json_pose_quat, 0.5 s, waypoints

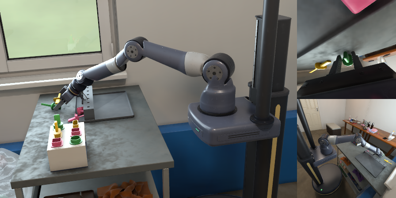R 739 -448 18, 69 -23 -69, 32 95 0, 33. Base. Camera 588 1259 683, -17 -92 -36, -98 20 -4
{"arm": {"position": [0.739, -0.448, 0.018], "rotation": [0.391, 0.150, 0.906, -0.064], "gripper": 0.033}, "base": [0.000, 0.000, 0.000]}

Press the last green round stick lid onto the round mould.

{"arm": {"rotation": [0.391, 0.154, 0.905, -0.066], "gripper": 0.001}, "base": [0.000, 0.000, 0.001]}
